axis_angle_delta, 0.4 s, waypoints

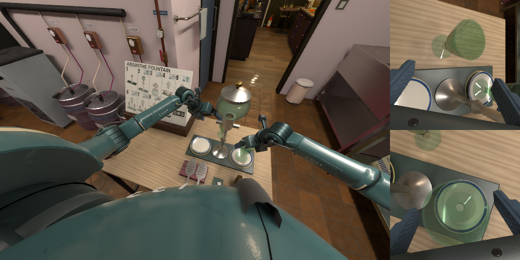R 522 -82 134, 38 23 -90, 52 -86 0, 98. L 585 119 180, 38 -49 -78, -21 -87 45, 102. Base. Head 20 49. Camera 102 27 642, 62 23 -75, 35 -94 0

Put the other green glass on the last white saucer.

right position: 0.0 0.0 0.0
left position: 3.0 -2.5 0.3; rotation: 0.37 -0.37 -0.85 25.6
